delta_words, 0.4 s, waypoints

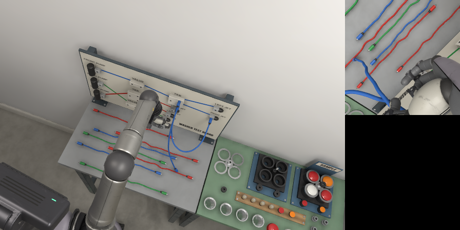R 99 1149 496, 75 59 -31, -50 80 33, 14, tips 14 21 90, 15 58 92, 6 36 63, -8 34 55. Base. Camera 1443, 10 89 44, 99 -11 0

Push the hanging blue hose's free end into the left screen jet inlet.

R left 20 down 90 near 100 tipaway 1 cw 29 tipleft 14 open 1t500500500i500500500m500500500r500501500 B500500500
